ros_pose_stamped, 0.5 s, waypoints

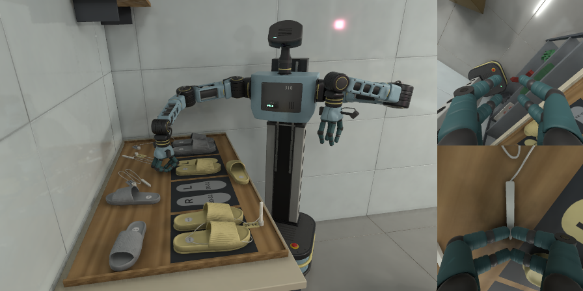R 516 -435 7, 0 -1 -100, -87 49 0, 0, tips 19 -8 109, 19 9 109, -19 6 108, -19 -6 108. L 397 244 200, 0 0 -100, 94 -35 0, 26, tips 19 21 131, 19 -21 131, -19 -21 131, -19 21 131. Base. Camera 1519 259 599, -86 -36 -37, -38 92 -3
right_pose: {position: {x: 0.5158, y: -0.4346, z: 0.0066}, orientation: {x: 0.506, y: -0.863, z: 0.001, w: 0.003}}
right_gripper: {position: 0.0004}
right_thumb: {thumb_x: 0.0186, thumb_y: -0.0076, thumb_z: 0.1092}
right_index: {index_x: 0.0186, index_y: 0.0089, index_z: 0.1088}
right_middle: {middle_x: -0.0186, middle_y: 0.0064, middle_z: 0.1081}
right_ring: {ring_x: -0.0186, ring_y: -0.0064, ring_z: 0.1081}
left_pose: {position: {x: 0.3969, y: 0.2445, z: 0.2001}, orientation: {x: 0.821, y: 0.571, z: 0.001, w: 0.000}}
left_gripper: {position: 0.0260}
left_thumb: {thumb_x: 0.0186, thumb_y: 0.0209, thumb_z: 0.1308}
left_index: {index_x: 0.0186, index_y: -0.0213, index_z: 0.1310}
left_middle: {middle_x: -0.0186, middle_y: -0.0209, middle_z: 0.1308}
left_ring: {ring_x: -0.0186, ring_y: 0.0210, ring_z: 0.1309}
base: {forward: 0.0000, left: 0.0000, turn_left: 0.000}

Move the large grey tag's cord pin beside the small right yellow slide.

right_pose: {position: {x: 0.5157, y: -0.4346, z: 0.0057}, orientation: {x: 0.506, y: -0.862, z: 0.001, w: 0.003}}
right_gripper: {position: 0.0078}
right_thumb: {thumb_x: 0.0186, thumb_y: -0.0126, thumb_z: 0.1092}
right_index: {index_x: 0.0186, index_y: 0.0136, index_z: 0.1091}
right_middle: {middle_x: -0.0186, middle_y: 0.0107, middle_z: 0.1084}
right_ring: {ring_x: -0.0186, ring_y: -0.0107, ring_z: 0.1085}
left_pose: {position: {x: 0.3971, y: 0.2442, z: 0.2000}, orientation: {x: 0.821, y: 0.571, z: 0.001, w: 0.000}}
left_gripper: {position: 0.0259}
left_thumb: {thumb_x: 0.0186, thumb_y: 0.0215, thumb_z: 0.1310}
left_index: {index_x: 0.0186, index_y: -0.0216, index_z: 0.1309}
left_middle: {middle_x: -0.0186, middle_y: -0.0207, middle_z: 0.1305}
left_ring: {ring_x: -0.0186, ring_y: 0.0212, ring_z: 0.1310}
base: {forward: 0.0001, left: 0.0000, turn_left: 0.000}
